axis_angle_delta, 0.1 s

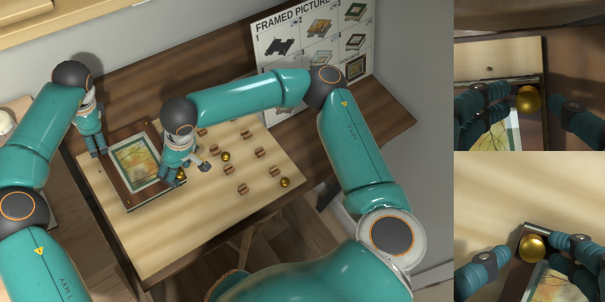R 466 -60 874, 0 0 -100, -37 93 0, 34, tips 0 -26 145, 12 25 147, -12 25 147. L 640 76 873, 1 1 -100, 99 -14 0, 34, tips 0 26 145, 12 -25 147, -12 -26 147. Base. Camera 107 139 1728, 36 -33 -87, -54 -83 10

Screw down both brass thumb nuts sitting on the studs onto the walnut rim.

right position: 0.0 0.1 -0.1; rotation: 0.00 0.00 1.00 29.5; gripper: 3.4; thumb: 0.0 0.0 0.0; index: 0.0 0.0 0.0; middle: 0.0 0.0 0.0
left position: -0.1 0.1 0.0; rotation: 0.00 0.00 1.00 29.5; gripper: 3.5; thumb: 0.0 0.0 0.0; index: 0.0 0.0 0.0; middle: 0.0 0.0 0.0
